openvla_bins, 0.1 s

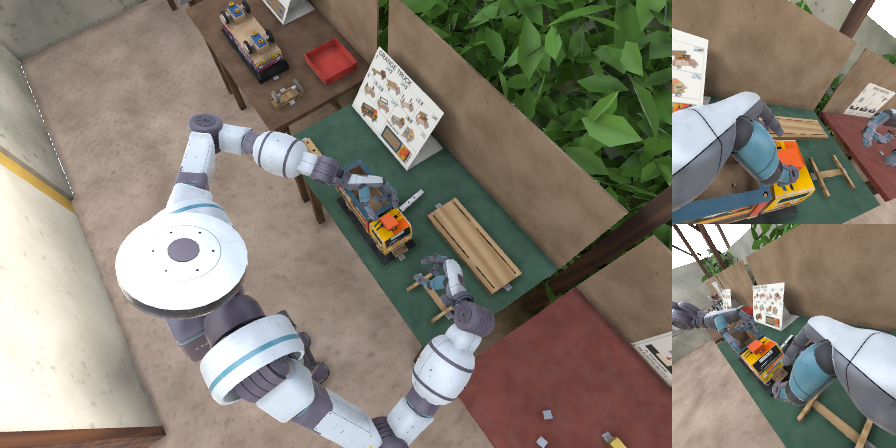R 279 147 1376, -62 -3 78, 45 -83 33, 20, tips 21 29 153, 23 86 155, 9 54 93. L 170 -49 1498, 47 85 24, -85 51 -15, 41, tips 22 -16 153, 21 -100 155, 9 -54 92. Base. Camera 1574, -9 -41 -91

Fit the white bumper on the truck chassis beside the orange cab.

128 128 128 128 128 128 44 128 128 128 128 128 128 128 128 128 131 123 130 133 127 135 60 128 125 128 128 131 128 128 128 128 128 128 128
